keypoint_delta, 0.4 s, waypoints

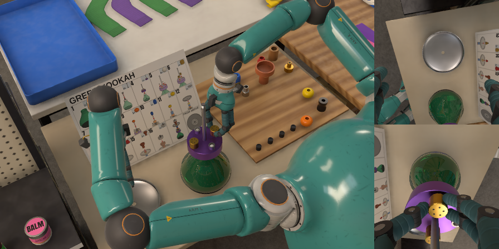R 28 1018 847, -17 97 -16, 69 0 -73, 18, tips 0 -18 146, 12 16 147, -12 19 146. L -227 957 690, -1 100 0, -31 -1 95, 126, tips 0 75 145, 12 -74 147, -12 -74 147. Base. Camera 1231, -4 76 65, 100 5 0

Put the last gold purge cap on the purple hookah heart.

R510502479511500535456500544t500509496i500493498m500494498 L499500500 B500500500
